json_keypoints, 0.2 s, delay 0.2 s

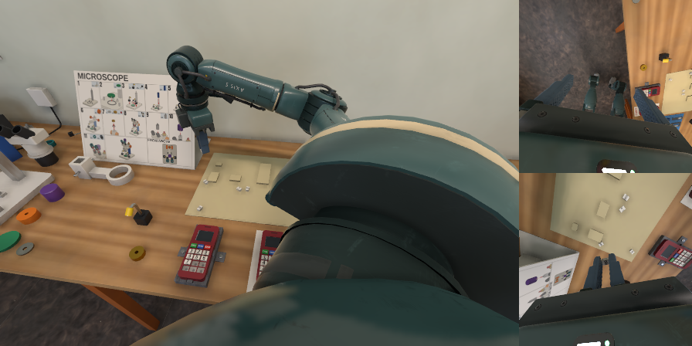R 464 -388 937, 1 -1 -100, -88 48 -1, 13. L 471 96 1120, 0 0 -100, 0 -100 0, 110. Base. Head -57 43. Camera 75 -69 1285, 40 -61 -68, -84 -55 0
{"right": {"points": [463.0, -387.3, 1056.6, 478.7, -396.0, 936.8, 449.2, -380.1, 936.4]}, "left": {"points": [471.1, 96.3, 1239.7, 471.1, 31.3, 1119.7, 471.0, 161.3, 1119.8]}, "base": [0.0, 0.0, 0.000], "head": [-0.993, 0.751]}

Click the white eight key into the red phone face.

{"right": {"points": [395.4, -290.2, 1055.8, 410.3, -291.0, 935.9, 381.4, -289.1, 935.8]}, "left": {"points": [471.0, 96.3, 1239.8, 471.1, 31.3, 1119.8, 471.0, 161.3, 1119.8]}, "base": [-0.1, 0.2, 0.000], "head": [-0.992, 0.750]}
